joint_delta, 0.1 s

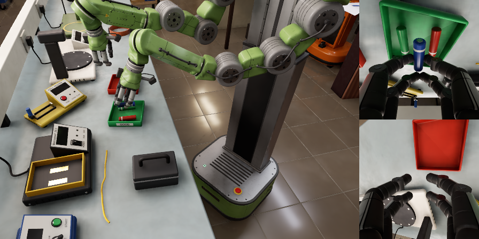R joints 19 23 82 4 85 164 35, 508 -430 131, -26 -25 -93, 67 65 -36, 24, tips 18 -20 146, 18 20 147, -18 20 147, -18 -20 147. L joints -40 36 26 56 139 115 57, 592 -211 69, 34 -23 -91, 56 83 0, 14, tips 18 14 147, 18 -16 146, -18 -4 147, -18 8 146. Torso joints 666. Camera 972 482 664, -52 -53 -67, -72 70 1

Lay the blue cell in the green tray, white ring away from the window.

R500500500500500500500499t500501500i500500500m500500500r500500500 L499499495500504492505486t500497499i500505499m500505498r500495498
